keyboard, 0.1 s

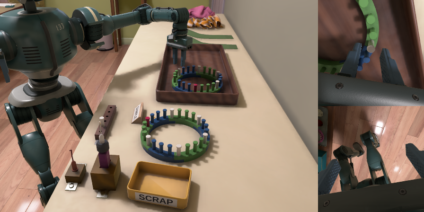R -502 326 679, 0 100 0, -91 0 -42, 110. L 91 457 1148, 1 100 -1, -75 2 66, 32. Base. Camera 554, 0 52 86, 100 0 0

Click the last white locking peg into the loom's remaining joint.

L> a13 r2 s19 q2
